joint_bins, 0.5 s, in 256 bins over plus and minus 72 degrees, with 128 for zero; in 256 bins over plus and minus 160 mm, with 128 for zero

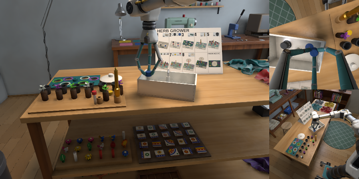R joints 58 62 -71 91 75 -80 -16, 554 -459 108, 0 1 -100, 72 69 0, 25, tips 0 -19 197, 16 10 198, -16 10 198. Torso joints 506. Base. Camera -301 -303 408, 91 -9 -41, -11 -99 -2

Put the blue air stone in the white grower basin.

124 123 123 116 127 138 122 40 128 127 129 127 128 127 129 128 127 128 128 128 128
